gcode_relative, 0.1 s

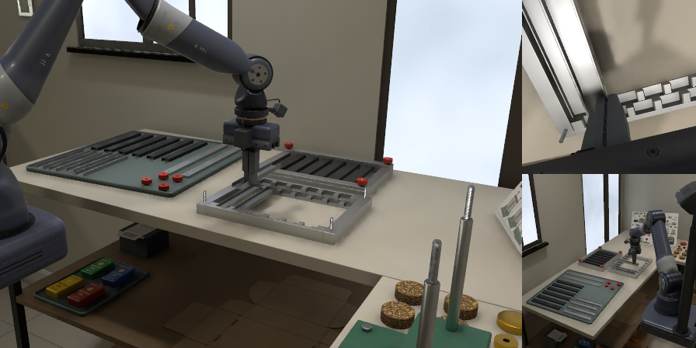R 441 -342 79, -1 0 -100, 1 -100 0, 1. Base. Camera -505 -889 445, 83 46 -31, 49 -87 1

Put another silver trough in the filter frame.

G91 G1 X-0.2 Y-9.0 Z-9.0 A0.0 B0.0 C0.0 S0.0
